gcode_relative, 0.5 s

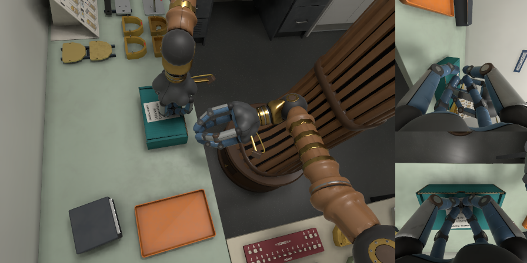R 664 16 929, 2 0 -100, 70 71 2, 17, tips 0 -19 179, 19 0 179, 0 18 179, -18 0 178. L 601 147 982, 94 1 -34, 24 71 66, 19, tips 0 19 178, 19 0 179, 0 -19 179, -19 -1 179. Base. Camera 744 397 1624, -19 -37 -91, -97 20 12

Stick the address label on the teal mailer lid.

T1 G91 G1 X0.3 Y-0.7 Z42.9 A0.0 B0.0 C0.0 S59.7
T1 M100 (thumb) 0.0 -21.8 -0.1
T1 M100 (index) 22.7 0.6 -0.4
T1 M100 (middle) 0.2 21.9 -0.8
T1 M100 (ring) -22.9 -0.3 -1.0
T2 G91 G1 X16.3 Y41.7 Z13.4 A0.0 B0.0 C0.0 S58.5
T2 M100 (thumb) 0.0 23.1 0.7
T2 M100 (index) 22.8 0.2 -0.4
T2 M100 (middle) -0.1 -21.4 -0.1
T2 M100 (ring) -22.0 0.7 -0.4
